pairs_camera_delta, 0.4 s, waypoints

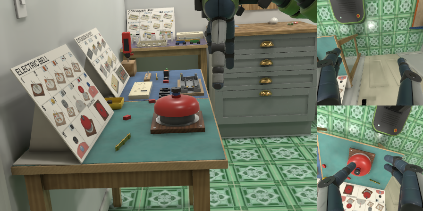R 177 -166 1140, 6 96 29, 30 26 -92, 65, tips 0 -42 145, 12 41 147, -12 40 147. L 108 -62 648, 6 95 29, -22 30 -93, 126, tips 0 75 145, 12 -74 147, -12 -74 147. Base. Camera 1255, -6 -95 -30

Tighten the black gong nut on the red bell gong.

done
